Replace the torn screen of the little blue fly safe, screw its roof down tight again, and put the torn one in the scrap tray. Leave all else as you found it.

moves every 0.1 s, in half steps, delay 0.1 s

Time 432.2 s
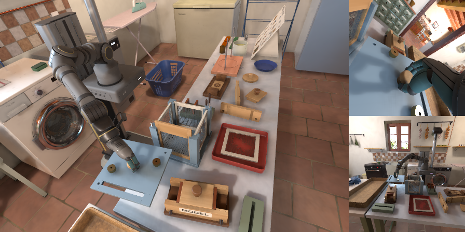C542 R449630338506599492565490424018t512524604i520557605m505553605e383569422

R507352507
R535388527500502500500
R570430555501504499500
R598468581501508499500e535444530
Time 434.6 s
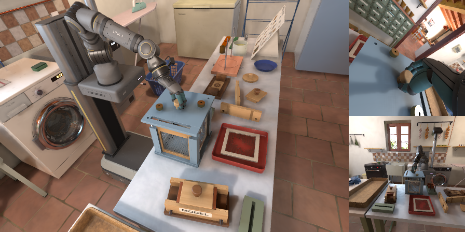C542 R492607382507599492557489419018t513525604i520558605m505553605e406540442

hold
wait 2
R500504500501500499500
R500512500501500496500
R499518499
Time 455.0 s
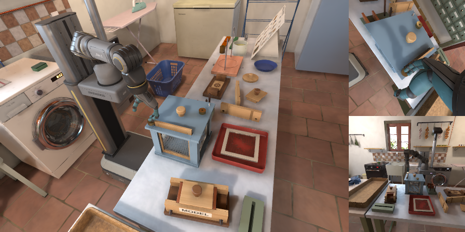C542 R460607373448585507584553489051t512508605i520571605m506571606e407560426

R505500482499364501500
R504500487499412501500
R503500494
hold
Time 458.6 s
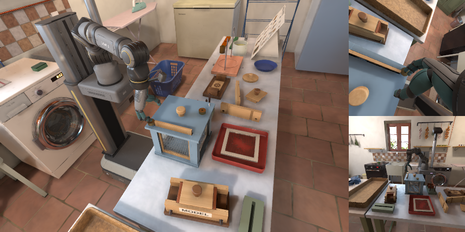C542 R469607377534585541446553435051t512508605i520572605m505571605e411551433

R480500505500334500500e475514483
R477500500500334500500e479518481
R477498494500334500500e488526479
R480498491500334500500e495530477
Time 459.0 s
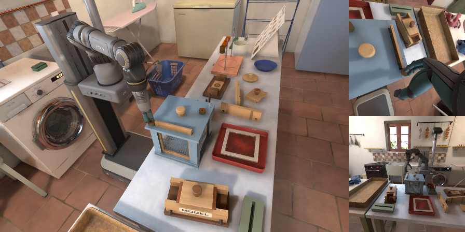C542 R464607378490585552517553417051t513508605i520571605m505571605e407553430

R483500486500334500500e502536476
R486500483500334500500
R489500480500334500500
R495500480500332500500
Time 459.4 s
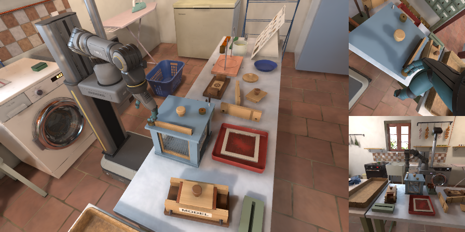C542 R460607375453585525575553460051t513508605i520571605m505571605e406558427

R502500479500332500500
R505504479500342500500
R504514485500384500500
R503524492499440501500
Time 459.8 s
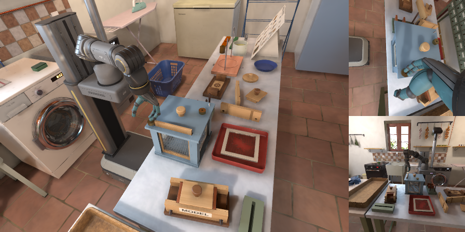C542 R460607370451585480579553532051t513508605i520571605m505571605e411563425

R500524503499520501500e489504494
R497516511499588501500e476490498
R493514515501636501500e467480501
R494512517501658501500i500504501e467470507
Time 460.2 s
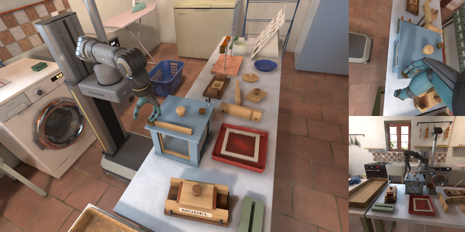C542 R461609371450585483581553527048t513508605i520567605m505568605e411564425

R498510518501666501500i500505501m501503501e472466511
R503510520501670501500i501506501m501504501e479462515
R505512517501670501500i501507500e487462518
R510512516503670503500i501508500e493464521
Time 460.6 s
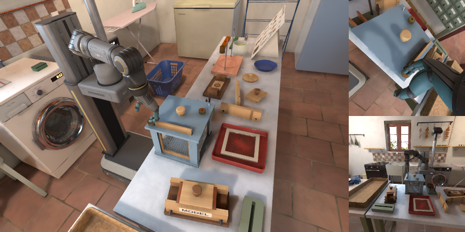C542 R461609375456585527573552456048t513508605i519567605m505570605e406559426

R514512512503670503500i501508500e503470520
R517512509503670503500i501508500m500503501
R518514505503670503500i501508500
R518514502504668501500
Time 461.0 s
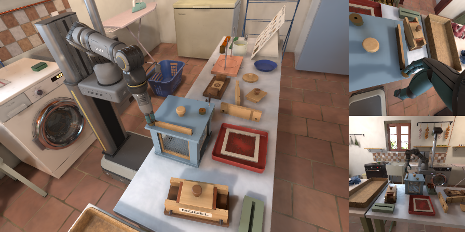C542 R465609378494585552511552415049t513508605i520568605m506570605e406554429

R518514496503668500500i500509500m500503502
R517514492503668500500m499503502e528500509
R513514487503670500500i500510500e531508503
R512514486504670499500e533516499
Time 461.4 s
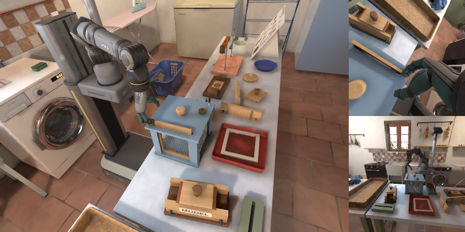C542 R469609376537585537442552437049t513508605i520569605m506570605e410551433

R506514483504670499500m499504501e535520499
R503512483504662499500i500511500e535524496
R502500487503620500500m499505501e527520496
R501486496503564500500i499512500
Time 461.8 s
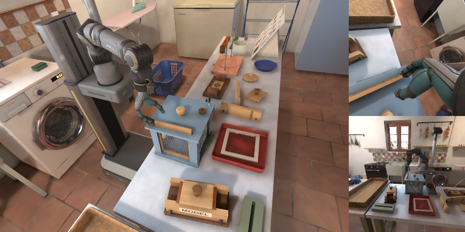C542 R471609372553585496415553504049t513508605i520568605m506569605e415553433

R501486504503482500500m499505501
R500490514503414500500i499510499m499503500
R497496517501366499500i500504499m500498499
R494498520500344500500i500494500
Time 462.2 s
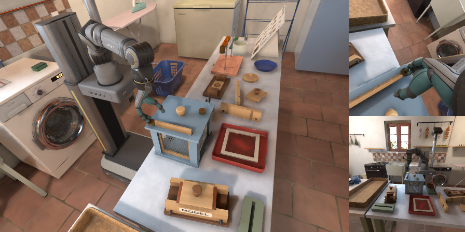C542 R471607373553585501415553499057t513508605i519580605m505574606e416554433

R490498518500338500500i501491500m501497499e462486495
R486500517500336500500
R481498512500334500500
R480500508500334500500
